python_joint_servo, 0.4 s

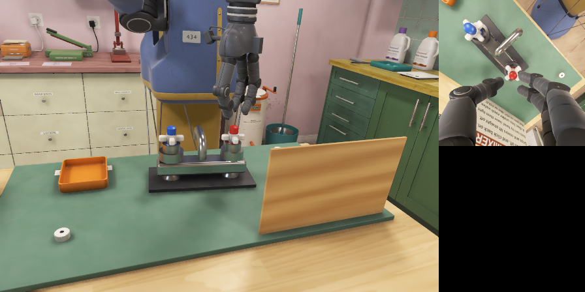R joints 128 22 -120 108 -65 30 41, 712 -51 199, -2 2 -100, -67 74 2, 27, tips 0 -28 177, 15 22 178, -15 22 178. Torso joints 621. Base. Camera 1365 -271 410, -88 26 -41, 25 97 6
arm.servo_j([2.241, 0.390, -2.096, 1.888, -1.133, 0.523, 0.717])
arm.gripper.move(0.027)
arm.move_thumb(0.000, -0.028, 0.177)
arm.move_index(0.015, 0.022, 0.178)
arm.move_middle(-0.015, 0.022, 0.178)
torso.move(0.621)
base.move(0.000, 0.000, 0.000)

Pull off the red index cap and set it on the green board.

arm.servo_j([2.241, 0.390, -2.095, 1.888, -1.133, 0.522, 0.718])
arm.gripper.move(0.020)
arm.move_thumb(0.000, -0.025, 0.176)
